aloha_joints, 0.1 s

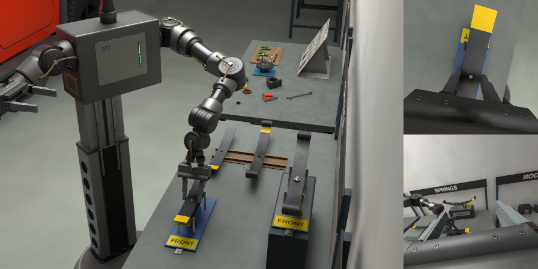R joints 10 58 54 125 -73 21 -94, 436 -429 574, 75 66 -7, 66 -75 6, 110. L joints 81 8 -111 81 -48 -12 -73, 565 -2 113, 20 -28 -94, -81 -59 0, 46. Torso joints 923. Camera 1709 -862 1169, -69 54 -49, 62 78 0
[1.406, 0.136, -1.930, 1.415, -0.830, -0.215, -1.273, 0.41, 0.170, 1.021, 0.936, 2.183, -1.266, 0.373, -1.634, 1.00, 0.923]

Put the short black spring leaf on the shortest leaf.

[1.410, 0.138, -1.928, 1.427, -0.834, -0.220, -1.266, 0.32, 0.168, 1.019, 0.941, 2.184, -1.268, 0.375, -1.634, 1.00, 0.923]
